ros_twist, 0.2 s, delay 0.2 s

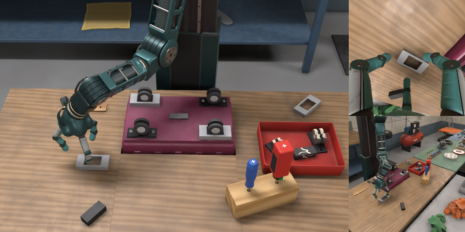R 400 -254 70, 0 0 -100, -13 99 0, 80, tips 0 -49 152, 42 24 153, -41 24 153. Base. Camera 1216 163 1096, -69 -11 -72, -15 99 -1

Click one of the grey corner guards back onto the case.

twist: {linear: {x: 0.014, y: 0.013, z: -0.097}, angular: {x: 0.00, y: 0.00, z: 0.00}}
gripper: {position: 0.063}
thumb: {thumb_x: 0.000, thumb_y: 0.018, thumb_z: 0.000}
index: {index_x: -0.018, index_y: -0.011, index_z: 0.000}
middle: {middle_x: 0.019, middle_y: -0.008, middle_z: 0.000}
cmd_vel: {linear: {x: 0.000, y: 0.000}, angular: {z: 0.00}}
